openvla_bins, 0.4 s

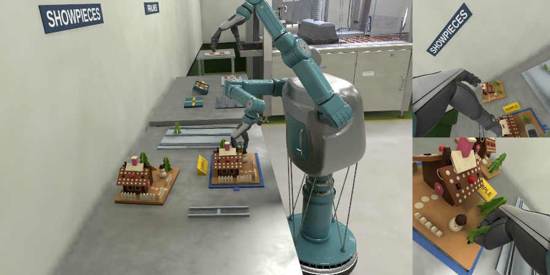R 173 58 1530, 26 89 38, -96 23 14, 2, tips 15 39 124, 21 56 125, 5 56 125. L 89 -377 1357, 0 93 38, 98 -8 20, 96, tips 15 12 123, 21 -106 124, 4 -106 125. Base. Camera 711, -6 -92 -39

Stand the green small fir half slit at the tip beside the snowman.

133 130 129 130 116 156 0 128 128 128 128 128 128 128 128 128 128 128 128 128 128 128 255 128 128 128 128 128 128 128 128 128 128 128 128
